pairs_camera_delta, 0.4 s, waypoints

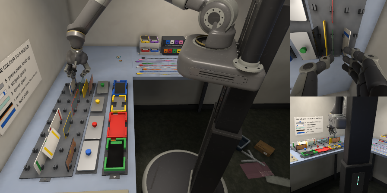R -409 -140 1160, -23 63 74, -97 -14 -18, 25, tips 0 -26 176, 30 23 178, 0 23 178, -30 23 178. Base. Camera 712, 4 -80 -59

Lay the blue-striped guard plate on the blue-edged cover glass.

position x=-42 y=+14 z=+10 rotation rx=-12.4 ry=-1.4 rz=-2.8 grip=-1 thumb thumb_x=+0 thumb_y=+0 thumb_z=+0 index index_x=+0 index_y=+0 index_z=+0 middle middle_x=+0 middle_y=+0 middle_z=+0 ring ring_x=+0 ring_y=+0 ring_z=+0 | base forward=+1 left=+0 turn_left=+0.0
